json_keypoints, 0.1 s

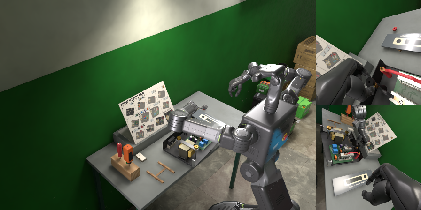R 369 -299 271, 0 0 -100, 71 71 0, 7, tips 15 31 124, 15 62 125, 6 43 74, -10 40 66, -21 39 60. L 518 13 126, 0 0 -100, -87 50 0, 10, tips 15 -30 124, 16 -65 125, 6 -45 63, -10 -43 56, -22 -42 51. Base. Camera -477 1252 1375, 59 -57 -57, -70 -71 -1
{"right": {"points": [369.8, -299.0, 391.5, 359.9, -308.6, 271.5, 378.8, -289.6, 271.4], "thumb": [15.2, 31.2, 124.4], "index": [15.4, 62.4, 125.1], "middle": [6.2, 43.5, 74.3], "ring": [-10.1, 40.3, 66.0], "little": [-21.2, 39.3, 59.8]}, "left": {"points": [517.5, 13.6, 245.5, 504.6, 20.9, 125.5, 530.5, 6.0, 125.5], "thumb": [15.4, -30.1, 124.2], "index": [15.9, -64.8, 124.9], "middle": [6.4, -45.3, 62.6], "ring": [-10.4, -43.3, 55.7], "little": [-22.0, -41.8, 51.1]}, "base": [0.0, 0.0, 0.000]}

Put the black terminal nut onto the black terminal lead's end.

{"right": {"points": [369.6, -298.9, 391.8, 359.7, -308.6, 271.8, 378.8, -289.4, 271.7], "thumb": [15.3, 30.8, 124.4], "index": [15.3, 62.7, 125.1], "middle": [6.1, 43.5, 74.4], "ring": [-10.2, 40.9, 65.4], "little": [-20.9, 39.4, 59.9]}, "left": {"points": [516.4, 14.7, 246.4, 507.8, 19.6, 126.4, 525.2, 9.6, 126.4], "thumb": [17.0, -44.1, 120.2], "index": [17.3, -52.8, 121.8], "middle": [6.4, -45.0, 62.5], "ring": [-10.2, -42.8, 55.8], "little": [-21.4, -41.1, 51.2]}, "base": [0.1, 0.0, 0.000]}
